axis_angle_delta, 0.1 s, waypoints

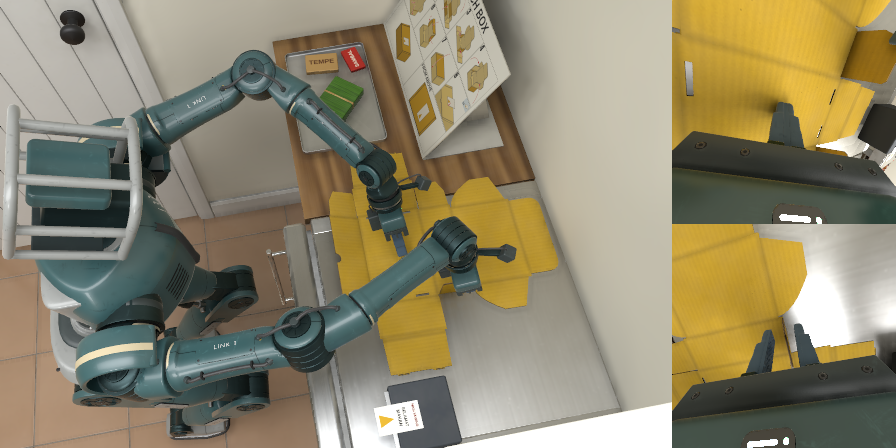R 678 -136 70, 26 -1 -96, -3 -100 1, 28. L 572 -26 16, 18 -47 -86, -4 -88 48, 0. Base. Camera 373 -557 1262, 5 44 -89, 98 -18 -3

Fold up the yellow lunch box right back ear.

right position: 0.6 -0.1 -2.9; rotation: -0.08 -0.86 -0.50 0.4
left position: 0.1 0.1 -3.0; rotation: 0.88 0.47 -0.09 2.0; gripper: 0.0
base: 0.0 0.0 0.0
